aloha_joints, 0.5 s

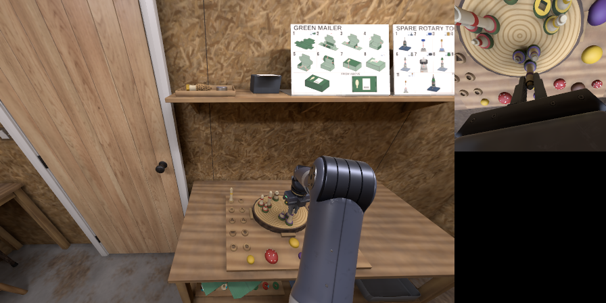R joints 20 42 76 0 62 -31, 530 -175 145, -1 0 -100, 18 -98 0, 16. Torso joints 508. Base. Camera 32 152 760, 87 -1 -49, -1 -100 0
[0.357, 0.732, 1.334, 0.000, 1.081, -0.534, 0.15, 0.508, 0.000, 0.000, 0.000]

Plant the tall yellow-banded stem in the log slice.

[0.358, 0.707, 1.315, 0.000, 1.125, -0.536, 0.25, 0.508, 0.000, 0.000, 0.000]
